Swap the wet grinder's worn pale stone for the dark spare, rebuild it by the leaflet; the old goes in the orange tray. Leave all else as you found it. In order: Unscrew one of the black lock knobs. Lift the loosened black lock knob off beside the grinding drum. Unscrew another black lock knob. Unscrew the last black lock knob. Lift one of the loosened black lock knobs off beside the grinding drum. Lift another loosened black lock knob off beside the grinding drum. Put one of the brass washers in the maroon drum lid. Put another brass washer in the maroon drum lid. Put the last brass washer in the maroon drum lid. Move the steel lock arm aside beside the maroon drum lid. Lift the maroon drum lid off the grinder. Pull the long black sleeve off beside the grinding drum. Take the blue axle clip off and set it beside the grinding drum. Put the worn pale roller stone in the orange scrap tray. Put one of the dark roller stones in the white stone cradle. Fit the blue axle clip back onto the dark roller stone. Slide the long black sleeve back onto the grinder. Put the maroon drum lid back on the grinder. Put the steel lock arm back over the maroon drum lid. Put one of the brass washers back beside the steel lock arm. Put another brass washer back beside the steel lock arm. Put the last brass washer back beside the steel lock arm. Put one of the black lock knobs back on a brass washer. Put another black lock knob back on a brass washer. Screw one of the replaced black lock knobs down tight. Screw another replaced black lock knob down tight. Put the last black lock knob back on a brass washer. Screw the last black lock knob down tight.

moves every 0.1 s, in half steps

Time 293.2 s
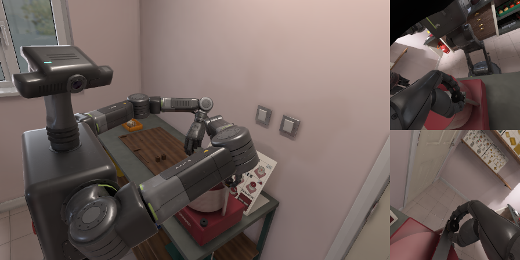C525 R543631420500600499562499421026t511525625i525566627m506567626r490542556l478542551e528565364 L504631470500600499535501594026t518476625i524435626m505435625r490458556l478458551e441585480

Rt502498499i500502499m500501499 Lt498501499i500497500m500497500
Rt501498499i500503499m500501499 L498498499t499502500i500496500m500497500
Rt501493500i499508500m500507500r500499504l501498502 Lt499508500i500490500m501491500r500501503l500502502
Rt501493500i499509500m500511499r500499503l501498505 Lt499507500l501502503
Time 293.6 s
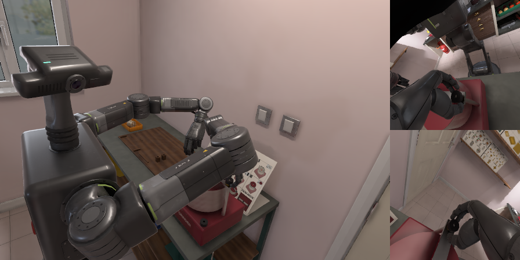C525 R543631420500600499561499421036t513521624i525572626m506572625r490541558l478540552e528565364 L504631470500600500535500594038t516480624i524427626m505428625r490459558l478459552e442585480

Rm500508500r500499507l500499504 Lt499504500i500494500r500503505l501502506
R499500497t501498500m500503500l500499503 L501500498r500501506
Rm500499500r500500503l500501503
Rr500500502l500500503 Lr500499503l500500502
